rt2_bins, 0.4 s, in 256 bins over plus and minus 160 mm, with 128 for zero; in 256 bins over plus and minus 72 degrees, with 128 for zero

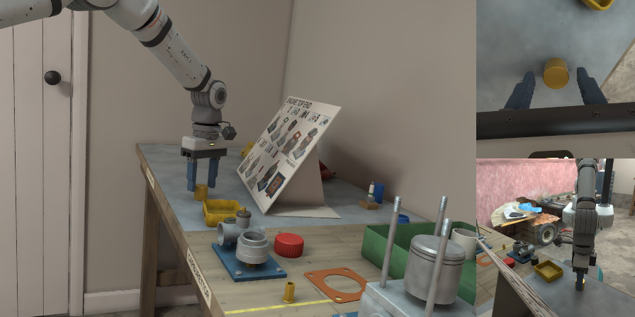R 743 91 39, 0 0 -100, -100 -4 0, 56. Camera 123 -641 307, 70 69 -20, 71 -69 10

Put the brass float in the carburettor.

0 128 128 128 128 128 128 218
